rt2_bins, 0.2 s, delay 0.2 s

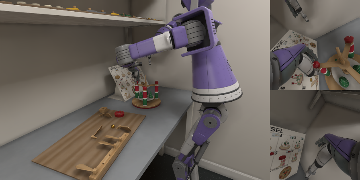R 490 -285 291, 27 -32 -91, 58 -70 42, 96, tips 15 -12 123, 21 106 124, 4 106 125, -13 107 122. L 471 -46 157, 0 -2 -100, -30 95 -2, 29, tips 16 -25 124, 24 -69 126, 6 -69 126, -10 -42 58. Base. Camera -171 945 501, 52 -79 -33, -84 -54 -4

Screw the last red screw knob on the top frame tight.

0 128 128 128 128 128 128 0 128 128 128 128 128 128 128 128 128 128 128 128 128 128 129 128 130 192 175 128 128 128 128 128 128 128 128 128 128 127 130 128 128 128
